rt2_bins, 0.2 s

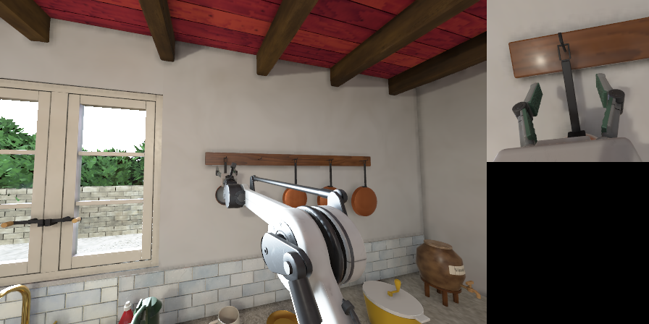R 1026 27 1752, 91 -2 42, -2 -100 0, 87. Base. Head -15 -3. Camera 66 177 1749, 96 -26 5, -26 -97 0

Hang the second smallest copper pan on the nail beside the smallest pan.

0 101 126 129 128 128 128 73 128 128 128 128 128
